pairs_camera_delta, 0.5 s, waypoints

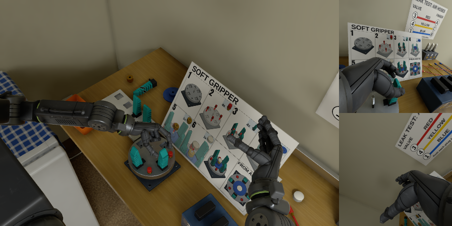R 165 35 682, -55 -75 37, 81 -35 47, 81, tips 13 -10 103, 18 89 104, 3 90 105, -11 90 102, -24 88 86. L -21 108 971, 50 85 13, -76 51 -39, 34, tips 13 -16 104, 20 -62 105, 5 -62 105, -9 -34 49, -18 -35 44. Base. Camera 998, 0 -62 -78

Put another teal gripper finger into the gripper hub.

R: position x=+0 y=+0 z=+1 rotation rx=+0.0 ry=+0.1 rz=+0.0 | L: position x=-30 y=-44 z=+9 rotation rx=+23.3 ry=+3.8 rz=+24.9 grip=+4 thumb thumb_x=+0 thumb_y=+2 thumb_z=+0 index index_x=+0 index_y=-2 index_z=+0 middle middle_x=+0 middle_y=-2 middle_z=+0 ring ring_x=+0 ring_y=+0 ring_z=+5 little little_x=+1 little_y=+2 little_z=+6 | base forward=+0 left=+0 turn_left=+0.0
